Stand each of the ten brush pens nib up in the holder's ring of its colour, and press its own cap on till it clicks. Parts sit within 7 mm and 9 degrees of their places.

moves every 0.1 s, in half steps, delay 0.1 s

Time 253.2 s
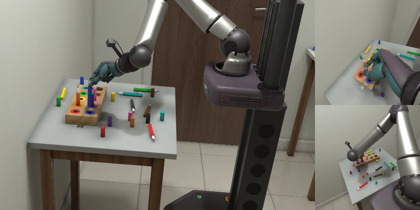C527 R452663608433572483476501597000t515535624i516558625m507543568r490541560l479540555e515573656

R504530499
R502524502
R502520502
R502514502
hold
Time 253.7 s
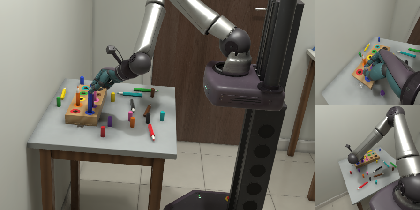C527 R453668608433573482476501597000t515535624i516558625m507543568r490541560l479540555e512577655

hold
hold
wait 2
R502510502e492514503
R502522502
R502532502
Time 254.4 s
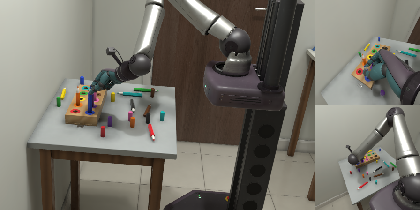C527 R453669608433572482476501597000t515535624i516558625m507543568r490541560l479540555e512577655

R502534500
R502528500
R502522500t501503499i500498499
Rt500501500i500499500
R502502502t500499500i500501500
